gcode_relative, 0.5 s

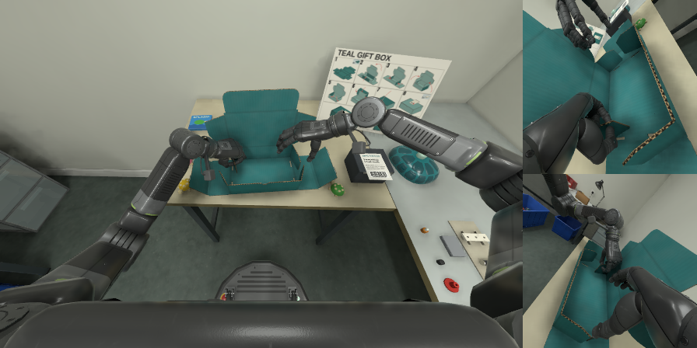R 465 -108 133, 5 24 -97, 18 95 25, 88, tips 15 -5 124, 21 99 126, 4 99 126, -13 99 121, -27 99 105. L 499 97 38, 22 0 -98, -43 90 -10, 0, tips 17 -36 106, 19 -50 107, 6 -46 61, -10 -43 56, -22 -42 51. Base. Head 0 52. Camera 91 -1 556, 57 0 -82, 0 -100 0

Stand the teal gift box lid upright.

T1 G91 G1 X3.7 Y-103.0 Z-7.5 A-2.0 B0.6 C4.5 S88.6
T2 G91 G1 X1.0 Y-6.4 Z-1.9 A-1.7 B4.5 C5.3 S0.4
